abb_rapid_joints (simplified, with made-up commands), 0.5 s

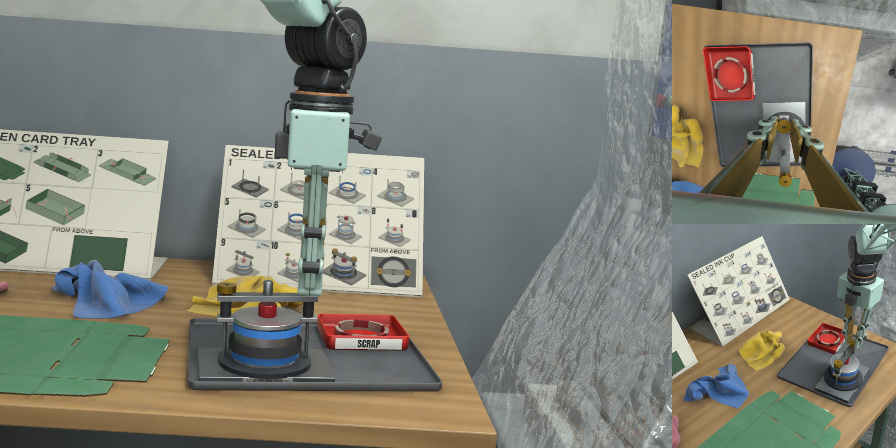R joints 43 45 89 0 46 -133, 660 -592 145, 0 0 -100, -100 1 0, 26. Torso joints 143. Camera -554 -596 451, 98 -2 -18, -1 -100 7
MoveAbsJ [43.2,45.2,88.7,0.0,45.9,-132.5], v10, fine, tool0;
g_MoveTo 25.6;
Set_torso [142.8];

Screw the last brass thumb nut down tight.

MoveAbsJ [43.2,45.2,88.6,-0.2,46.0,-86.6], v10, fine, tool0;
g_MoveTo 17.9;
